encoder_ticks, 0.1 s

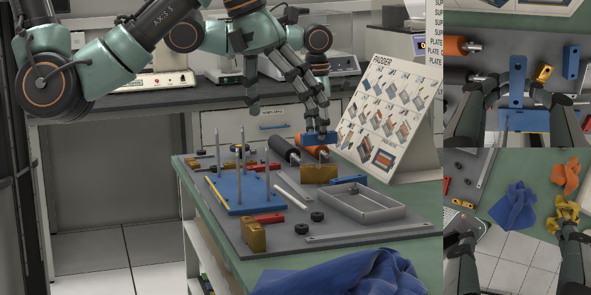R joints 11 18 121 23 -111 57, 489 -279 1135, 31 7 -95, 67 -72 17, 126, tips 0 -75 146, 12 74 147, -12 74 147. L joints 25 20 61 18 -87 99, 537 406 935, 0 0 -100, 32 -95 0, 18, tips 0 17 145, 12 -17 146, -12 -17 146. Torso joints 923. Base. Camera 548 -1378 1332, -14 96 -23, 99 13 -5
2171,2253,3420,2314,783,2701,126,0,-75,146,12,74,147,-12,74,147,2335,2271,2740,2251,1054,3178,18,0,17,145,12,-17,146,-12,-17,146,923,0,0,2048

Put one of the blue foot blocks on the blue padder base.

2170,2255,3423,2316,783,2703,126,0,-75,146,12,74,147,-12,74,147,2300,2281,2811,2264,1021,3196,3,0,-8,132,12,4,137,-12,4,137,924,0,0,2048
